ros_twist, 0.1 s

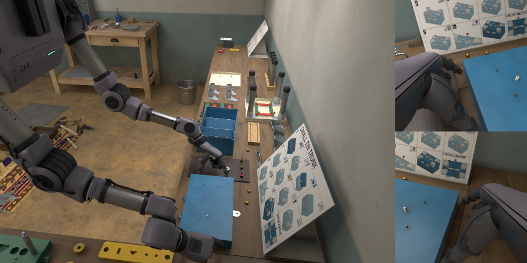R 587 -172 841, 4 47 -88, 100 -8 0, 71, tips 15 -12 123, 26 105 124, 5 44 74, -11 40 66, -27 38 60. L 586 170 839, 4 -47 -88, -100 -9 0, 71, tips 15 12 123, 26 -104 124, 5 -44 75, -11 -40 66, -27 -37 60. Base. Camera 639 -700 1623, -11 83 -55, 99 14 0

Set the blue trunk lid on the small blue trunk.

right_twist: {linear: {x: 0.003, y: 0.012, z: -0.047}, angular: {x: 0.00, y: 0.00, z: 0.00}}
right_gripper: {position: 0.071}
right_thumb: {thumb_x: 0.000, thumb_y: 0.000, thumb_z: 0.000}
right_index: {index_x: 0.000, index_y: 0.000, index_z: 0.000}
right_middle: {middle_x: 0.000, middle_y: 0.000, middle_z: 0.000}
right_ring: {ring_x: 0.000, ring_y: 0.000, ring_z: 0.000}
right_little: {little_x: 0.000, little_y: 0.000, little_z: 0.000}
left_twist: {linear: {x: -0.001, y: -0.012, z: -0.037}, angular: {x: 0.00, y: 0.00, z: 0.00}}
left_gripper: {position: 0.072}
left_thumb: {thumb_x: 0.000, thumb_y: 0.000, thumb_z: 0.000}
left_index: {index_x: 0.000, index_y: 0.000, index_z: 0.000}
left_middle: {middle_x: 0.000, middle_y: 0.000, middle_z: 0.000}
left_ring: {ring_x: 0.000, ring_y: 0.000, ring_z: 0.000}
left_little: {little_x: 0.000, little_y: 0.000, little_z: 0.000}
cmd_vel: {linear: {x: 0.000, y: 0.000}, angular: {z: 0.00}}
